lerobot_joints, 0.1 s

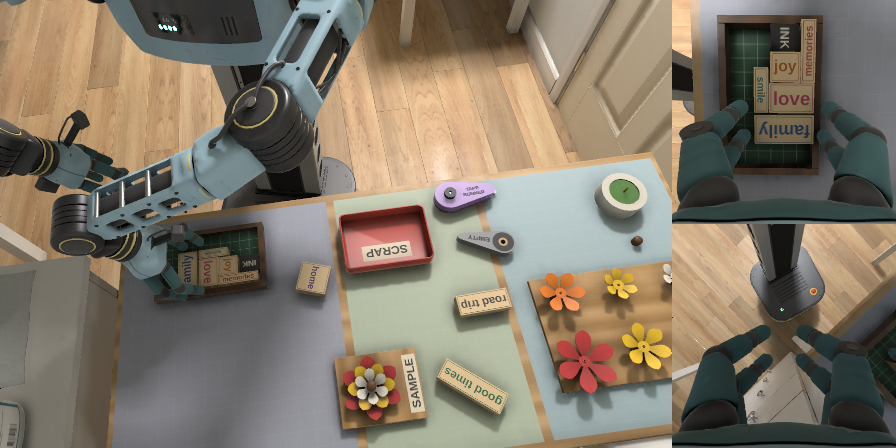R joints 91 69 -106 128 106 -79 -6, 289 -194 93, -37 21 -91, 49 87 0, 26, tips 19 -21 131, 19 21 131, -19 21 131, -19 -21 131. L joints 84 -10 -107 60 -89 97 85, 436 -19 43, -11 39 -91, 97 25 -1, 76, tips 19 47 131, 19 -46 132, -19 -47 131, -19 47 131. Torso joints 678. Base. Camera 703 312 825, -43 -9 -90, -12 99 -5
{"right_j1.pos": 91.0, "right_j2.pos": 68.7, "right_j3.pos": -105.8, "right_j4.pos": 127.9, "right_j5.pos": 106.4, "right_j6.pos": -79.2, "right_j7.pos": -5.8, "right_grip.pos": 23, "right_thumb_x.pos": 18.6, "right_thumb_y.pos": -21.1, "right_thumb_z.pos": 131.1, "right_index_x.pos": 18.6, "right_index_y.pos": 20.7, "right_index_z.pos": 131.2, "right_middle_x.pos": -18.6, "right_middle_y.pos": 21.3, "right_middle_z.pos": 131.2, "right_ring_x.pos": -18.6, "right_ring_y.pos": -21.4, "right_ring_z.pos": 131.1, "left_j1.pos": 84.1, "left_j2.pos": -9.9, "left_j3.pos": -106.9, "left_j4.pos": 60.2, "left_j5.pos": -88.9, "left_j6.pos": 97.0, "left_j7.pos": 84.9, "left_grip.pos": 68, "left_thumb_x.pos": 18.6, "left_thumb_y.pos": 46.7, "left_thumb_z.pos": 131.5, "left_index_x.pos": 18.6, "left_index_y.pos": -45.7, "left_index_z.pos": 131.7, "left_middle_x.pos": -18.6, "left_middle_y.pos": -47.3, "left_middle_z.pos": 131.4, "left_ring_x.pos": -18.6, "left_ring_y.pos": 47.5, "left_ring_z.pos": 131.4, "t1.pos": 678.3, "forward.pos": 0.0, "left.pos": 0.0, "turn_left.pos": 0.0}

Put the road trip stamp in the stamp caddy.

{"right_j1.pos": 91.0, "right_j2.pos": 68.7, "right_j3.pos": -105.8, "right_j4.pos": 127.9, "right_j5.pos": 106.4, "right_j6.pos": -79.2, "right_j7.pos": -5.7, "right_grip.pos": 23, "right_thumb_x.pos": 18.6, "right_thumb_y.pos": -20.5, "right_thumb_z.pos": 130.9, "right_index_x.pos": 18.6, "right_index_y.pos": 21.0, "right_index_z.pos": 131.2, "right_middle_x.pos": -18.6, "right_middle_y.pos": 20.7, "right_middle_z.pos": 131.4, "right_ring_x.pos": -18.6, "right_ring_y.pos": -20.6, "right_ring_z.pos": 131.4, "left_j1.pos": 84.1, "left_j2.pos": -9.9, "left_j3.pos": -106.9, "left_j4.pos": 60.2, "left_j5.pos": -88.9, "left_j6.pos": 97.0, "left_j7.pos": 84.9, "left_grip.pos": 72, "left_thumb_x.pos": 18.6, "left_thumb_y.pos": 47.3, "left_thumb_z.pos": 131.1, "left_index_x.pos": 18.6, "left_index_y.pos": -48.2, "left_index_z.pos": 131.5, "left_middle_x.pos": -18.6, "left_middle_y.pos": -48.6, "left_middle_z.pos": 131.5, "left_ring_x.pos": -18.6, "left_ring_y.pos": 49.1, "left_ring_z.pos": 131.3, "t1.pos": 678.3, "forward.pos": 0.0, "left.pos": 0.0, "turn_left.pos": 0.0}
